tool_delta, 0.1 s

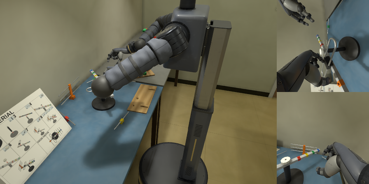R -174 554 1206, -49 82 -29, -82 -33 46, 29, tips 15 17 124, 15 77 125, 6 44 75, -10 40 66, -22 39 60. L -184 591 987, -62 70 -37, 50 -1 -86, 36, tips 15 -10 124, 18 -78 126, 6 -44 74, -10 -40 66, -22 -39 59. Camera 792, 0 55 84, 100 0 0

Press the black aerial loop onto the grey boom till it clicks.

R499500500500500500501t500500500i500500500m500500500r500500500l501500499 L504481503501500498501t500501500i500497500m500500499r500500500l500500500
